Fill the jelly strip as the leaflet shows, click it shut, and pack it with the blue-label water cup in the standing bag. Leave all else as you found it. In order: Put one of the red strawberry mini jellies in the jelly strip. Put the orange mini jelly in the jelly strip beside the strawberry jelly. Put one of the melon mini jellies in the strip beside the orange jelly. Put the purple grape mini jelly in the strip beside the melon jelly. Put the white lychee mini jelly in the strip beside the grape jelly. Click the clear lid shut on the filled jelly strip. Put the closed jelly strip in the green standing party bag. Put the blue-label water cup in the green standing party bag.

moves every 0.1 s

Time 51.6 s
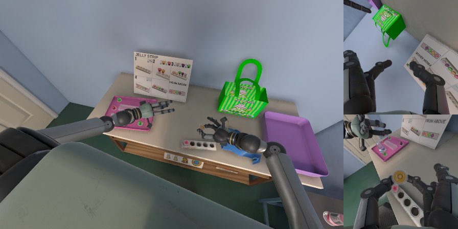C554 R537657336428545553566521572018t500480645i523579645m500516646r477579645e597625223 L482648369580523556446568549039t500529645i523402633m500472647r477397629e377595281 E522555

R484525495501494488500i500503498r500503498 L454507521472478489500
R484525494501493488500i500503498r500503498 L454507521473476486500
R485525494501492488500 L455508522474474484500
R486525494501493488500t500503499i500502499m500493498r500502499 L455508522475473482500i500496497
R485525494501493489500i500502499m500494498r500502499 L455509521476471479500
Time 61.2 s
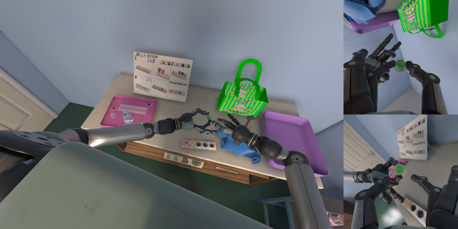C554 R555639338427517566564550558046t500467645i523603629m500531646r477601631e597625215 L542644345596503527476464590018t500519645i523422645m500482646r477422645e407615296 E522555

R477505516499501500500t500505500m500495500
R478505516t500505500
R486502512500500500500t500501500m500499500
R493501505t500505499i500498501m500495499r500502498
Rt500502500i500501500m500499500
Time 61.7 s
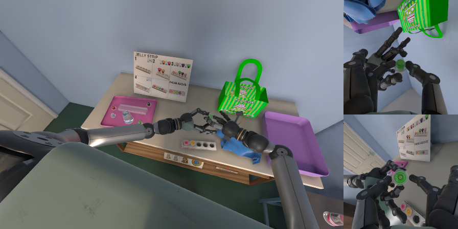C554 R546641344427517566564551557036t500472645i523601630m500526646r477600632e593627221 L542644345596503527476464590018t500519645i523422645m500482646r477422645e407615296 E522555

Rt500503499i500500501m500496499
Rt500506498i500498502m500492498r500501499
Rt500500501i500499500m500501501r500504496
Rt500499501i500501499r500504496
R499499499i500502498r500504496
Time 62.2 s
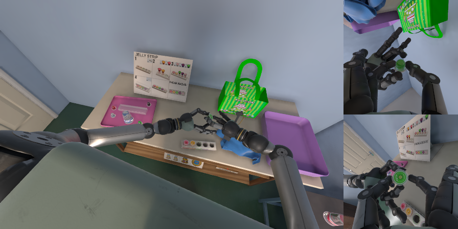C554 R546641344427517566564551557033t500474645i523599632m500524647r477599632e593627221 L542644345596503527476464590018t500519645i523422645m500482646r477422645e407615296 E522555

Rr500502498
Ri500504496
Ri500504496
Ri500504496r500505496
hold
Rt500504500i500504496m500496500
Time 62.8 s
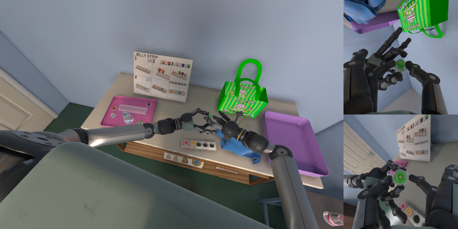C554 R546641344427517566564551557034t500473645i523598633m500526647r477600632e593627221 L542644345596503527476464590018t500519645i523422645m500482646r477422645e407615296 E522555

R501499498t500505500m500495500
R502499498t500505500m500494500
Rt500505500m500494500
Rt500502499m500496499
Rt500506498i500503497m500491497r500499500
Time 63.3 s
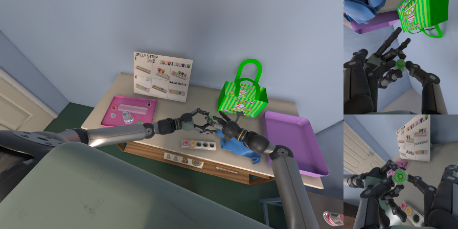C554 R547641344427517566564551557022t500479645i523598633m500518647r477601630e593627221 L542644345596503527476464590018t500519645i523422645m500482646r477422645e407615296 E522555

Rt500509497i500499500m500487495r500496504
Ri500496503r500493506
Rt500509497i500496503r500493505
Ri500497502m500488496r500493505
Ri500499501
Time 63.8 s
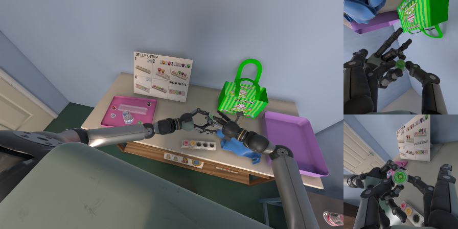C554 R547641344427517566564551557018t500481644i523590640m500517646r477592638e593627221 L542644345596503527476464590018t500519645i523422645m500482646r477422645e407615296 E522555

Rr500494504
hold
R500500499i500500499r500495503 L499500499t500497499m500505499
Lt500501500m500501500
R500500499 L499500499m500499500
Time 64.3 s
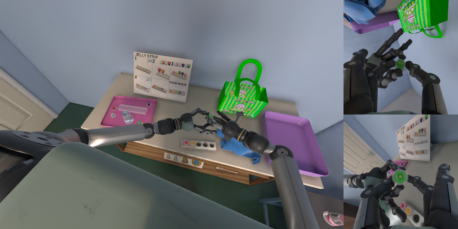C554 R547641344427517566564551557018t500481644i523587642m500517646r477586642e593627221 L542644345596503527476464590020t500519645i523422645m500482647r477422645e407615296 E522555

R500501499m500489496r500498501 L499501499t500501500
R505496495 L489503500497499500500t500501500m500499500
R515488490t500508498r500497501 L471507502492498500500t500502500i500498499r500498499
R516488487501499497500 L459508509481495499500t500506500i500497499m500496499r500497499
R505496488501496491500r500497501 L459506517467491498500t500509500i500487493m500492500r500487493
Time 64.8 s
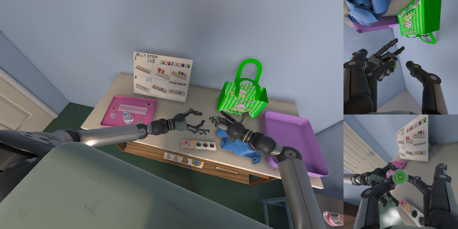C554 R551639341427518566565550558018t500481644i523584643m500517646r477582643e596626218 L531647346595507530472478593024t500522645i523420644m500479647r477420644e399612293 E522555

R495505491501494487500t500507498r500496502 L461505524458487496500i500486492m500493500r500483490
R491514493502493485500m500490497 L462506526456484494500i500484490r500484490
R488519494502492485500t500506498r500497501 L463507526458482492500i500487491m500498500r500488491
R487522494501492485500m500491497 L464508525459480491500i500491493r500493494
R487525493501492485500 L464510524459479490500r500495496
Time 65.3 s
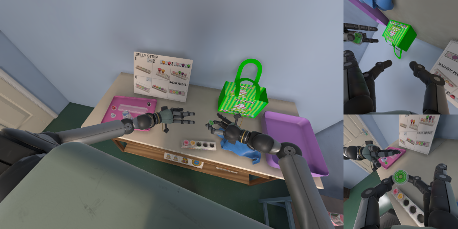C554 R547647337427536557568530568018t500481645i523584643m500517646r477577645e601623221 L510652360585524546448552568039t500529645i523400632m500472647r477401632e389606287 E522555

R487527493502491486500t500505498i500505497m500492497 L465510523461477488500i500497497
R488528493502491486500r500501500 L466511523463475487500
R488529494501491487500r500502499 L467512523464473486500
R488529494501491487500i500503498 L468512523466472485500i500497497e499502494
R488529494501491488500m500490497 L468513522468471484500e501503495
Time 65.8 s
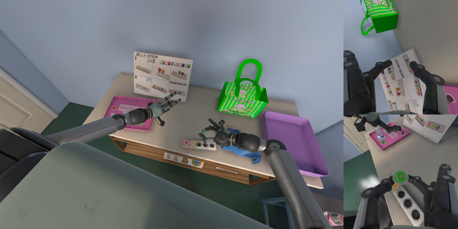C554 R540664334430553547560510579018t500481644i523588640m500517646r477579644e601622226 L490659374567541561455589490039t500529645i523400632m500472647r477397629e386606283 E522555

R489529494501491488500t500506498m500490496r500499500 L468513522470469483500
R489529494500490489500 L469513521472468481500
R491522495500492492500r500499501 L470512521474468480500
R496510497 L470513521475466479500
Rm500489496 L471513520477466478500
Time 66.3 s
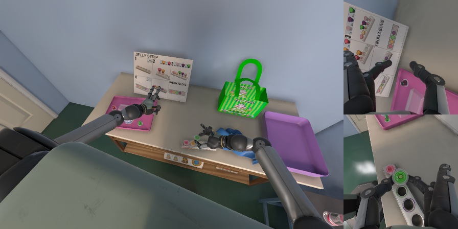C554 R535677332433564538550500587018t500481644i523588641m500517646r477578645e599622232 L472667386545555571514574434039t500529645i523400631m500472647r477397629e390612278 E522555

R500499498500500499500t500507498 L472513520479466477500
L472513521481465476500
L472513521482464476500
R501499499 L472513520483464476500
L472512520484464475500e531517503
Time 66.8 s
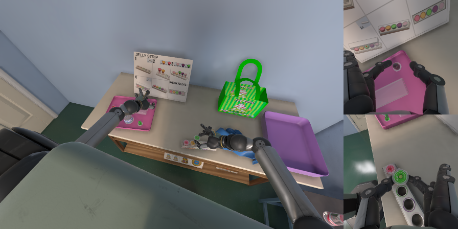C554 R535677332434565538550500587018t500481644i523588641m500517646r477578645e599622232 L456675397524565572582527449039t500529645i523400631m500472647r477397629e404622275 E522555

L479509514489472481500e524511505
R500499499 L490504506495486491500
hold
hold
hold
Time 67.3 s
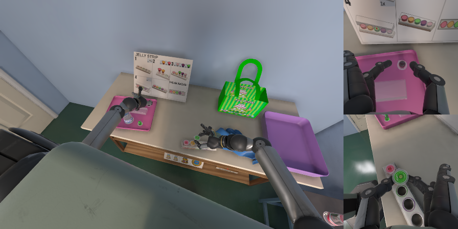C554 R535677332434565538550500587018t500481644i523588641m500517646r477578645e599622232 L450678401517568571595507470039t500529645i523400631m500472647r477397629e410625276 E522555

hold
hold
L501498499
L501497499
hold
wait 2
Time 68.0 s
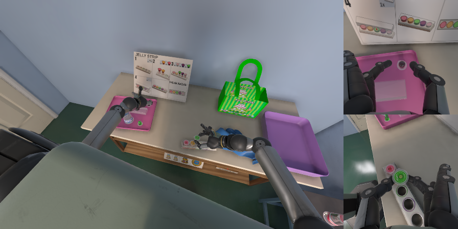C554 R535677332434565538550500587018t500481644i523588641m500517646r477578645e599622232 L450678401517568571595507470039t500529645i523400631m500472647r477397629e410625276 E522555

R507506494 L502513504t500496500i500498498m500503500
R514512489 L504526507t500498499m500503499
R513514491 L504525506t500494499i500499499m500509498r500502501
R507513495 L503518504t500497500i500497497m500502500r500500499
R502512497 L501513502t500498500i500497497m500502500r500500499
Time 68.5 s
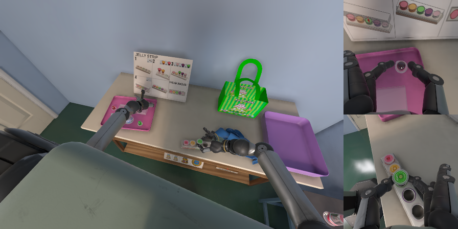C554 R540684328434565538550500587018t500481644i523588641m500517646r477578645e600622229 L451689404517568571595507470029t500525645i523401632m500478646r477399630e415626279 E522555

R500509498 L500508499t500494499i500499499m500507499r500502502
L500503499t500500501i500497498m500499501r500499500
Lt500501500m500498501
L500499499i500496496
R500500499
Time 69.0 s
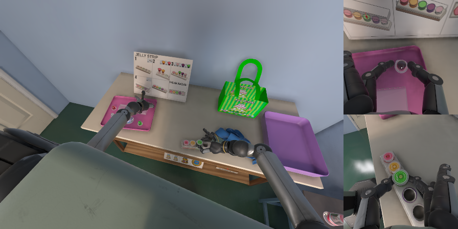C554 R540685328434565538550500587018t500481644i523588641m500517646r477578645e599622229 L451691404517568571595507470029t500525645i523398630m500477647r477398629e416626280 E522555

hold
hold
Rt500503499i500501500m500495498 L500500499t500497500m500503500
R500500499t500501500m500499500 L501501499t500496500m500505500
Rt500499500m500501500 Lm500505500
R500500499t500499500 Lt500496500m500504500
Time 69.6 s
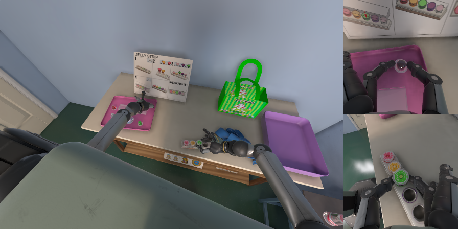C554 R540686328434565538550500587020t500481645i523588640m500519647r477578645e599623229 L452691404517568571595507470023t500522645i523397629m500481647r477398629e416627280 E522555

Rt500499500i500499501m500500499 L500499498t500499500
R500499499t500498500i500498502m500501500 Lt500496499i500502502m500507498r500501501
R500498499t500494500i500500501m500505500r500502499 Lt500492498i500505504m500513495r500504504
Rt500491500i500507495m500509500r500513493 Lt500493498i500506505m500511496r500508506
Rt500489500i500511492m500511500r500516491 Lt500492498i500506505r500507506
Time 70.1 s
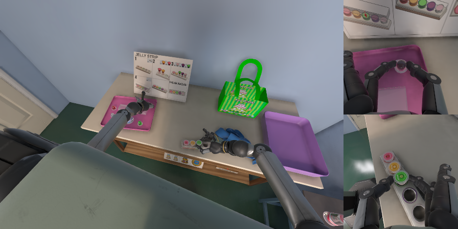C554 R540686328434565538550500587030t500475645i523589640m500523646r477581644e599622229 L452691404517568571595507470018t500520645i523401632m500484646r477402633e416627280 E522555

Rt500492500i500508494m500508500r500516490 Lt500493498i500506505r500506505
Rr500513491 Li500507505r500507505
Ri500505496r500509493 Li500507505r500506504
R500498499i500506495r500506495 L500498499i500507504
R500492499 L500493499i500507504r500504503
